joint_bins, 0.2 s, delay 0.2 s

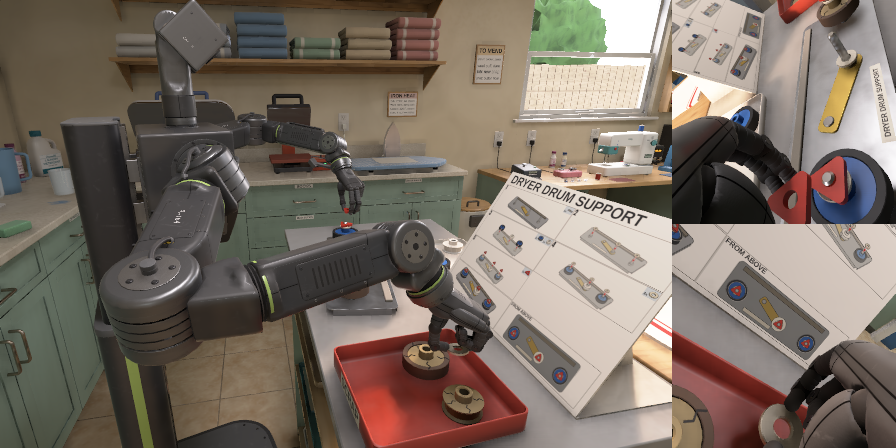R joints 117 120 -115 120 -120 62 -149, 345 -537 68, 0 0 -100, 91 -42 0, 14, tips 14 20 91, 14 57 91, 6 37 55, -8 34 50, -18 33 45. L joints 99 45 -103 102 115 -50 -35, 492 84 110, 0 0 -100, -13 99 0, 29, tips 12 -19 104, 20 -61 105, 6 -61 105, -9 -36 47, -18 -35 43. Torso joints 715. Base. Camera -36 -900 434, 42 85 -31, 90 -45 -1

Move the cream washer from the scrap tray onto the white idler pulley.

130 103 120 136 124 129 149 0 128 128 128 128 128 128 128 128 128 128 128 128 128 128 128 128 128 128 128 128 128 128 44 129 128 128 128 128 128 128 127 128 128 128 128 128 128 128 128 128 128 128
